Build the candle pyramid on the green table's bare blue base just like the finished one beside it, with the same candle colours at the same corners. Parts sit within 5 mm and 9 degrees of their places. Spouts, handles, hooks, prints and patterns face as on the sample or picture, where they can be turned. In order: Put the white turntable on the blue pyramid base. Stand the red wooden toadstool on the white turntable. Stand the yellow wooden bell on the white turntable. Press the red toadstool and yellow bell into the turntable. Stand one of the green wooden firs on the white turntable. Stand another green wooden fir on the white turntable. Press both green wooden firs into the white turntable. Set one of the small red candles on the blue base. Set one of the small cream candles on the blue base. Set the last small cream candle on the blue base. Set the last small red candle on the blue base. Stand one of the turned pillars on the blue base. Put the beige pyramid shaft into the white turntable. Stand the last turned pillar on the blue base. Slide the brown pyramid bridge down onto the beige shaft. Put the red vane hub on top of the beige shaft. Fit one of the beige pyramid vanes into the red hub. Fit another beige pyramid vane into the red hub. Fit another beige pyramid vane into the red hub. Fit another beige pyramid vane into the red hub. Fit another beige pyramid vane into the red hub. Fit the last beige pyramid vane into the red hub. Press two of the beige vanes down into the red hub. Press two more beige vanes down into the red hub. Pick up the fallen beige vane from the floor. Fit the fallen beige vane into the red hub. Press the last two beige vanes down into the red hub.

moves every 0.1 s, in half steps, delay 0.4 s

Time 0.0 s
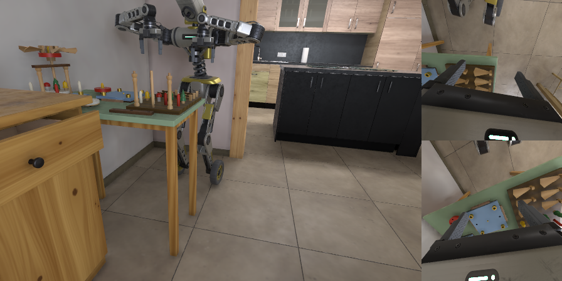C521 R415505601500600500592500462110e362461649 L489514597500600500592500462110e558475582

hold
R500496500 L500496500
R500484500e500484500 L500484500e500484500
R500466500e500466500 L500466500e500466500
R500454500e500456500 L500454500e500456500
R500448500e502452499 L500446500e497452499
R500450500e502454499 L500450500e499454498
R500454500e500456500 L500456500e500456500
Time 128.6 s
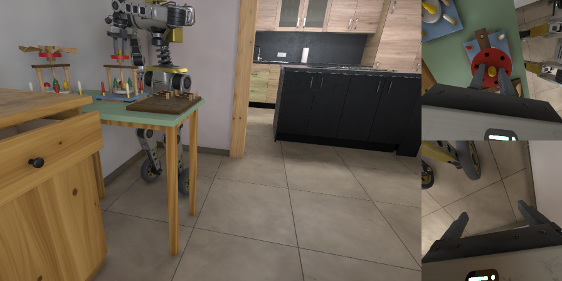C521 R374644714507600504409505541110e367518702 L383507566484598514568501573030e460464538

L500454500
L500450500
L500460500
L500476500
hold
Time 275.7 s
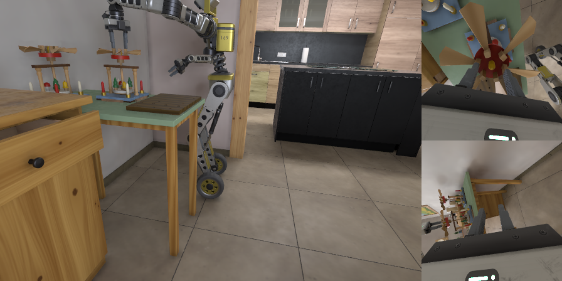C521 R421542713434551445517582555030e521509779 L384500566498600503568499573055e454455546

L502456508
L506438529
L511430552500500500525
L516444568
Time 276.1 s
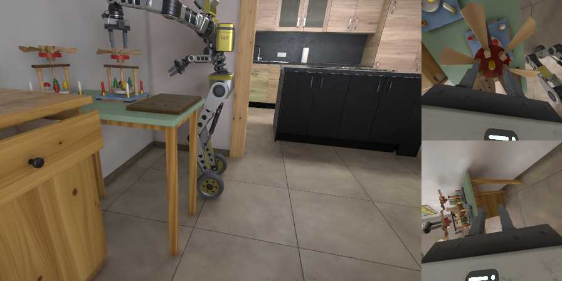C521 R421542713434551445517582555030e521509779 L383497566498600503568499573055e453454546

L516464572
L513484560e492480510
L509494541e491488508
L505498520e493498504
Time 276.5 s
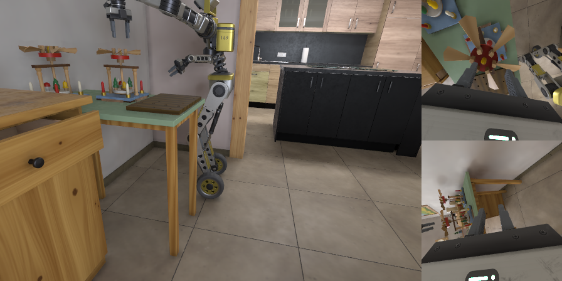C521 R421542713434551445517582555030e521509779 L386484576498600503568499573080e451450548

Le498498501
hold
hold
hold
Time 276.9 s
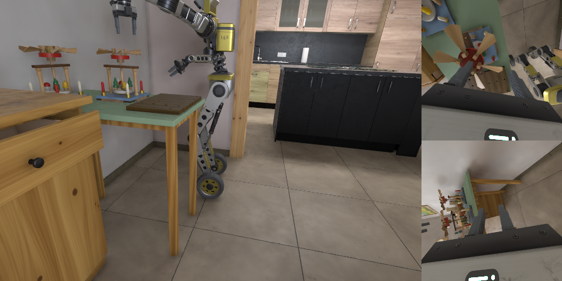C521 R421542713434551445517582555030e521509779 L388482585498600503568499573080e449448550

hold
hold
hold
hold
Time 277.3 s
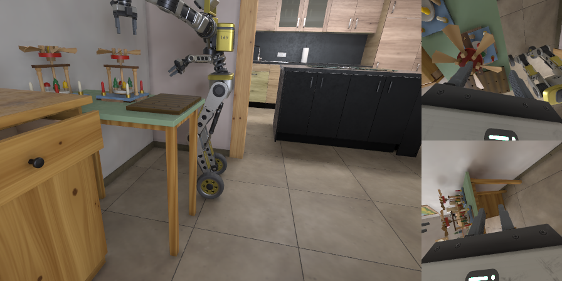C521 R421542713434551445517582555030e521509778 L388482585498600503568499573080e449448550

hold
hold
hold
hold
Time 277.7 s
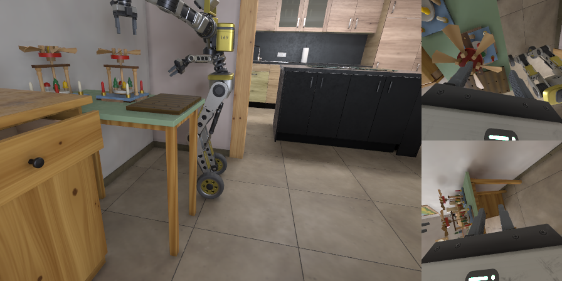C521 R421542713434551445517582555030e521509778 L388482585498600503568499573080e449448550

hold
hold
hold
hold
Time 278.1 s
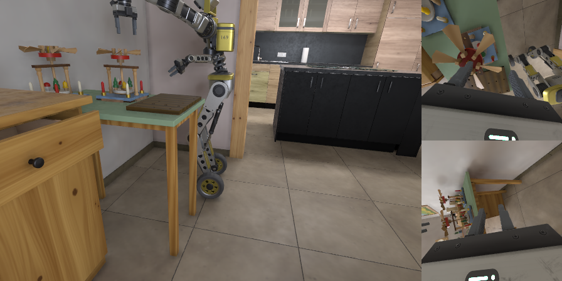C521 R421542713434551445517582555030e521509778 L388482585498600503568499573080e449448550

done
